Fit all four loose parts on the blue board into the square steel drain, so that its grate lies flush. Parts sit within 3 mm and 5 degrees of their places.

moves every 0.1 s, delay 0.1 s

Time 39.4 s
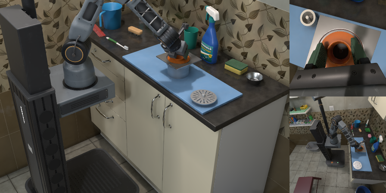C534 R539710650534573560587499451057e458618624

R500506500
R500506500
R500505500
R500505500
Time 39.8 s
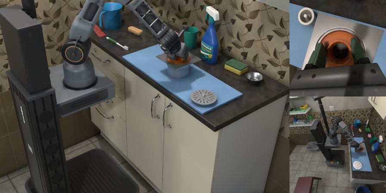C534 R539712650534573560587499451057e459619624

R500505500
R500504500
R500502500
R500502500
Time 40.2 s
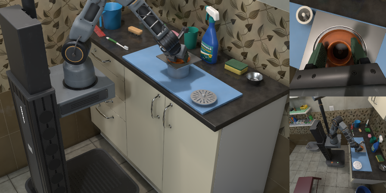C534 R539714650534573560587499451057e461619624

hold
hold
R500500500
hold
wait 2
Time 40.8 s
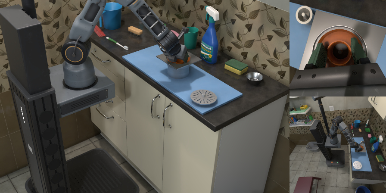C534 R539714650534573560587499451057e461619624

hold
hold
R500500500500500499510
R500500500500500499506
R500500500500500500500
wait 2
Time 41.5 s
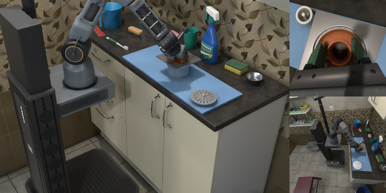C534 R539714650534573560587499451064e461619623

hold
hold
hold
R500493500
R500485501500501500473
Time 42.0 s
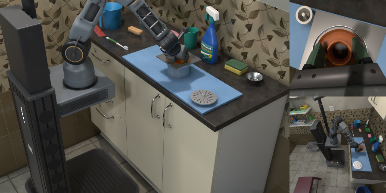C534 R539714650534573560587499451063e461619624

R499477504499503498500
R499476509499506498500
R498484516499511499500
R498493521498516500500
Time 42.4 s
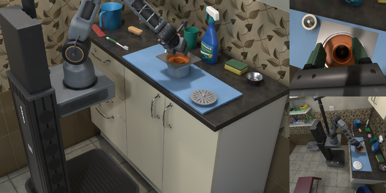C534 R539705652539573557584497446056e454616625

R497499522498518501500
R497500522499518501500
R498500523500518500500
R497500524501518500500
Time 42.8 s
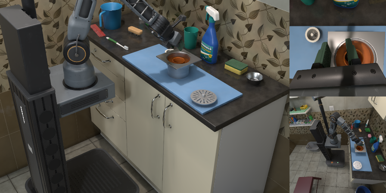C534 R538705662551574544568497426036e448614629

R497499523501518499500
R497500523501518499500
R497500523502518499500
R496501523502518498500
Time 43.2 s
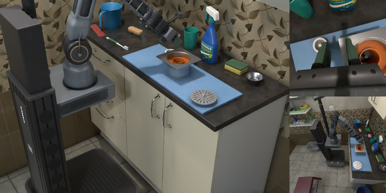C534 R536705672561573530546498411036e445613633

R496502523502518497500
R497503523503518497500
R498505522503518497500
R497508520502517497500
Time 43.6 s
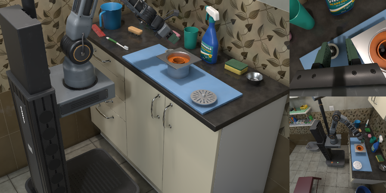C534 R535706681570570515521500402036e446614639

R497511517501515497500
R498513513500513497500
R499514508500509499500
R499513504499505500500
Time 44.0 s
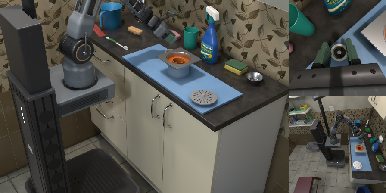C534 R534711688574567501500501400036e450618647

R500509501
hold
R500500500
hold
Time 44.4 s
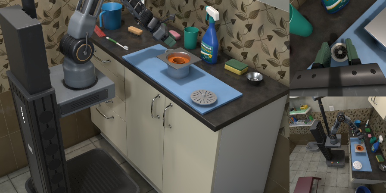C534 R534714688574567498498500400036e452620650

hold
hold
R500505500500500500483
R501511501
R501517501
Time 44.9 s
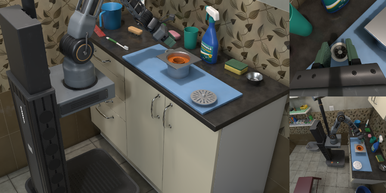C534 R534715688574567498498500400035e452620650

R501520501
R500519501
R500515501
R499510500
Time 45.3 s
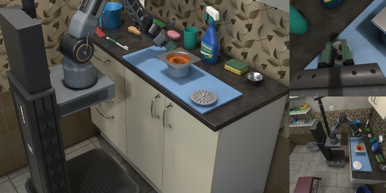C534 R534723689574567498498500400019e456623654

R500505500
R500503500
R500501500
hold
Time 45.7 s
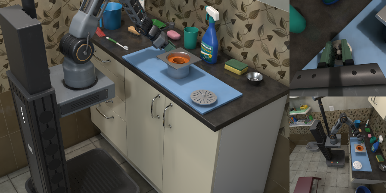C534 R534725689574567498498500400019e458624655

R500499500501500501489
R500500500
R500500500500500500500
hold
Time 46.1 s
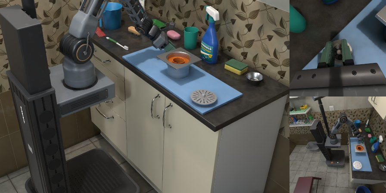C534 R534725689573568499498501400019e458624655

hold
hold
hold
hold
R500493500
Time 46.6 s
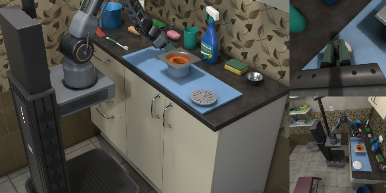C534 R534725689574568498498500400011e458624655

R500485499
R501475498500501500500
R501468495500502500500
R502462488500505500500
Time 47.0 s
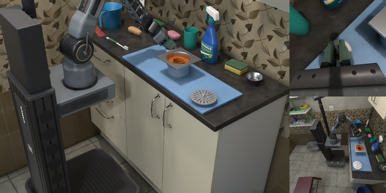C534 R534718688574568498497500400011e455622653

R503460478500507500500
R506466467500507500500
R507475459500507500500
R507486454499507500500
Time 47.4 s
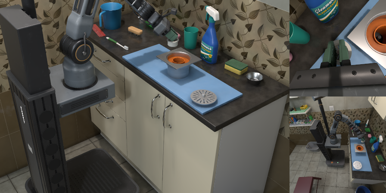C534 R535703678573568492488500401011e447616644

R507493451499508500500
R508499451500507500500
R508501451500507500500
R506506459500505500500
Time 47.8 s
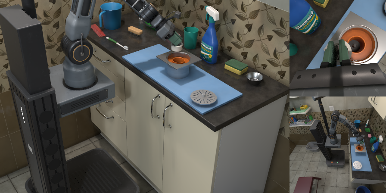C534 R539700658572568484478500402011e444613636

R504509469500504500500
R502511482
R501510491
R501507498
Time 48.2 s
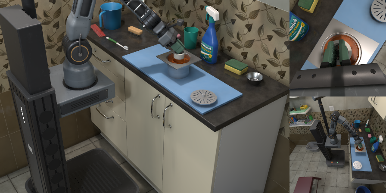C534 R540704646571568481474500404011e445613633

R500503500
hold
hold
hold
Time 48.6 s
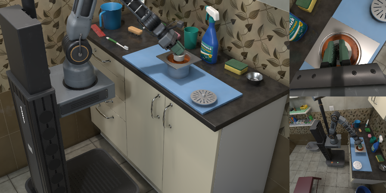C534 R540705646571568481474500404011e446614634

R499501501500500499500
R499502502501500498500
R499504501
R500505500
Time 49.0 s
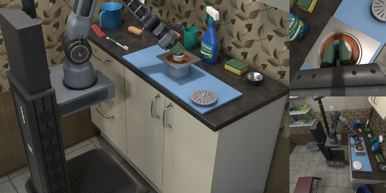C534 R540706646572567481474501404011e446614634

R500505500
R500505500
R500506500
R500506500
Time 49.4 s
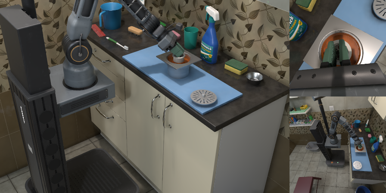C534 R540708646572567481474502404011e447614634

R500505500
R500505500
R500505500
R500506499
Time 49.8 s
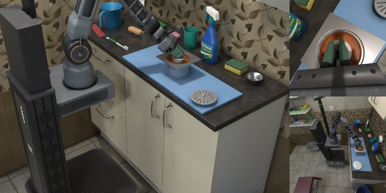C534 R540710646572567481474502404011e449615635

R500506500
R500505500
R500504500
R499503500
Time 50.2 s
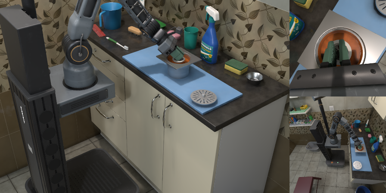C534 R540712646572567481474502404011e451616636

R500503500
R500502500
hold
hold
R500500500500500500506
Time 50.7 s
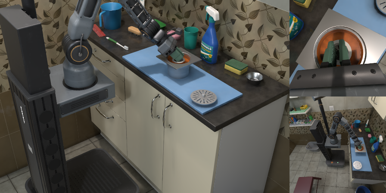C534 R540713646572567481474501404011e452616636

hold
hold
hold
hold
hold
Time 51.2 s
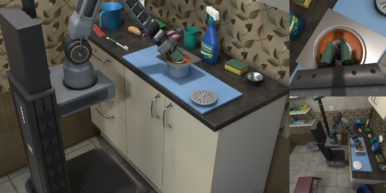C534 R540713646572567481474501404017e452616636

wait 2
R500492500
R501484498500500500540
R504478491500502500540
R508479480500504500540
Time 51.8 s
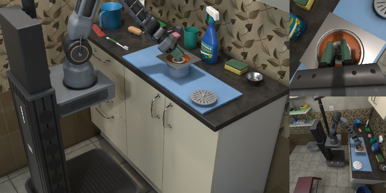C534 R540709646572567481473501404017e449615635

R515487466499508499540
R519495453499513499540
R521500447499515499533
R521500446499515499500
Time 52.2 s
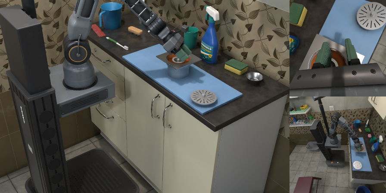C534 R546705630569566471460501408039e449615632

R521499446498515499500
R522500446498515499500
R521504447499515499500
R520508448499515498500
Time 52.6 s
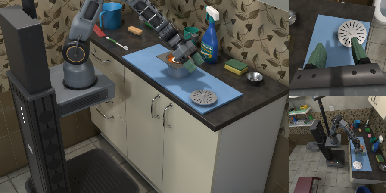C534 R555705608562565456442500418058e457618628

R517514456498513498500
R513519468498510499500
R508520481499506500500
R504517491500503500500
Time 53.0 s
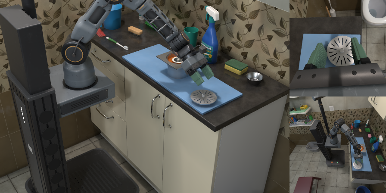C534 R561711591555563445429500430058e468624623

R501509498
hold
hold
R500500500
R500501500500500499472
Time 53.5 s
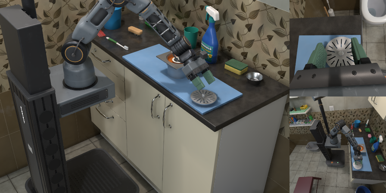C534 R562715590554563444428500430058e472626622

R500506500
R500511500
R500517500
R499521500
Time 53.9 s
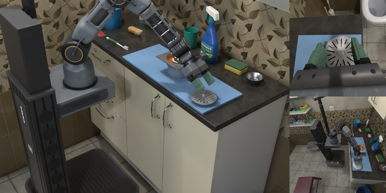C534 R562717590554563444428500430058e473627622

R499519500
R500515501
R500510501
R500506500
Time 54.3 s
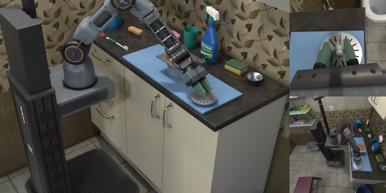C534 R562724590554563444428500431030e477631622

R500503500
hold
R500500500
R500500500500500500479
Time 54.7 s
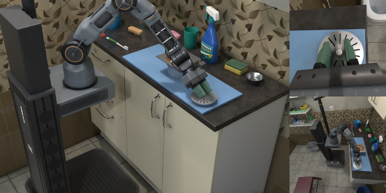C534 R562726590554563444428500431030e478632622

hold
hold
hold
hold
hold
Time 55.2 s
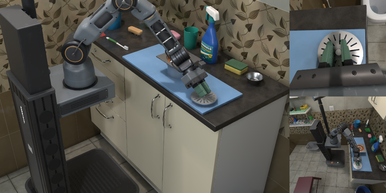C534 R562726590554562444428500431016e478632622

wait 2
R500492500500500500494
R500484500
R499473502
R497465505
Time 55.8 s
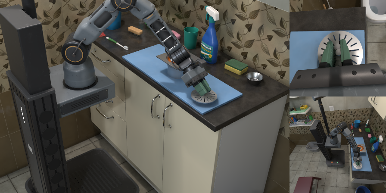C534 R562723590554563444428500431015e477630622

R494459514
R489459524
R485468536
R482480543
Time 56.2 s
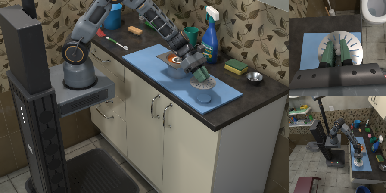C534 R559708595554563444428500430015e467623625

R481491548
R480497549
R479499550
R479500550
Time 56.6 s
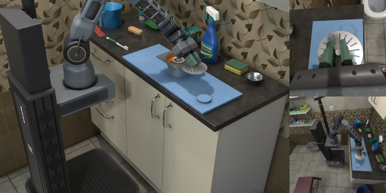C534 R552702614554563444428500430015e459618631

R479501550
R480501548
R483503541
R487505532
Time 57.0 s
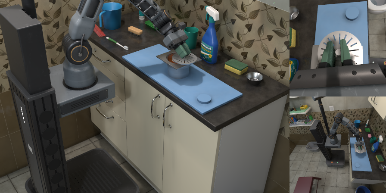C534 R543702635554563444428500431015e455618638

R492508521
R495508512
R498506505
hold
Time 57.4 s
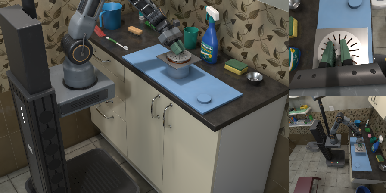C534 R539705645554563444428500431015e455619642

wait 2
R500500500
R500501501500500499500
R500503501
R499504500
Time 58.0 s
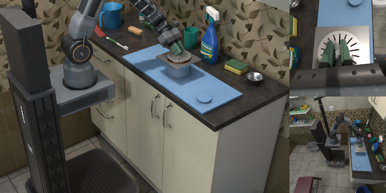C534 R539706645554563444428501431015e456619643

R499504500
R500504500
R500504500
R500504500
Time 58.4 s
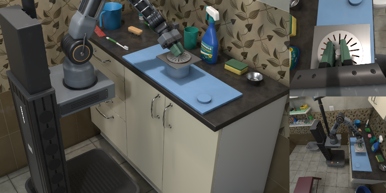C534 R539708645555562444428501430015e456619643

R500503500
hold
R500501500
hold
hold
R500500500
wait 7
R500500500500500500511
hold
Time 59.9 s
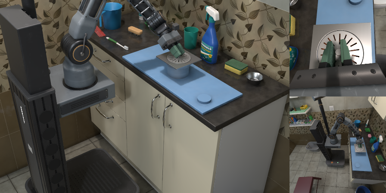C534 R539709645555562444428501431015e457620644

hold
hold
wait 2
R500498500
R500492500
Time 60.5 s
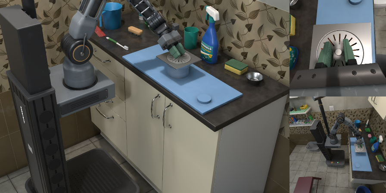C534 R539709645555562444428501431026e457620644

R500484500
R497475502
R494467506
R487461514
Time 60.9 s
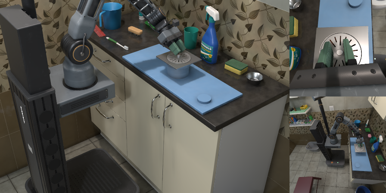C534 R539703645555562444428501430026e454618642

R481460519
R480466519
R484474516
R489483511
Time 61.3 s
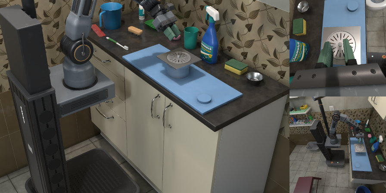C534 R532687652555562444428501430026e443614639

R493489507
R497495503
hold
R500500500
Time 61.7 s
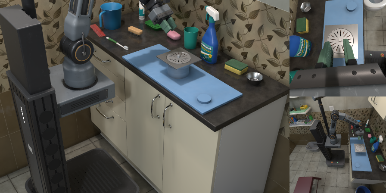C534 R528682656555562444428501430026e440613638

hold
R500500500
hold
hold
